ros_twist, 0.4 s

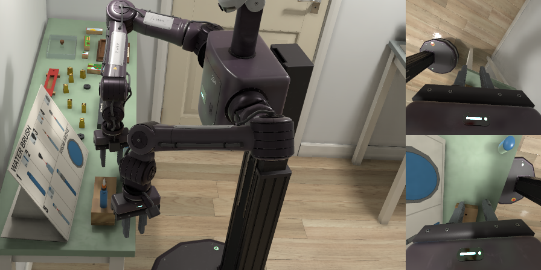R 406 -86 65, 0 0 -100, -100 -6 0, 42. L 418 367 220, 0 0 -100, 98 18 0, 30. Base. Camera 645 1352 1298, -28 -75 -60, -96 26 12

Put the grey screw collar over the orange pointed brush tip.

right_twist: {linear: {x: -0.028, y: 0.016, z: 0.002}, angular: {x: 0.00, y: 0.01, z: 1.19}}
right_gripper: {position: 0.042}
left_twist: {linear: {x: 0.000, y: 0.000, z: 0.000}, angular: {x: 0.00, y: 0.00, z: 0.00}}
left_gripper: {position: 0.030}
cmd_vel: {linear: {x: 0.000, y: 0.000}, angular: {z: 0.000}}
